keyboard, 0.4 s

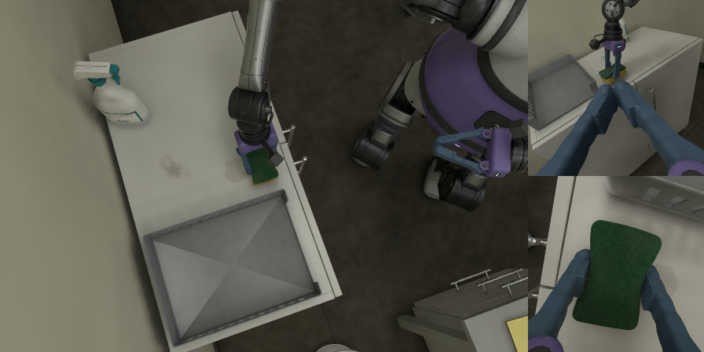R -4 1004 256, 11 94 -33, -95 0 -32, 48. L 350 809 241, -96 21 18, 18 0 98, 0. Camera 1046, 0 98 22, 100 0 0

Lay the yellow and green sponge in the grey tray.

R> d1 r71 s32 e3 x1
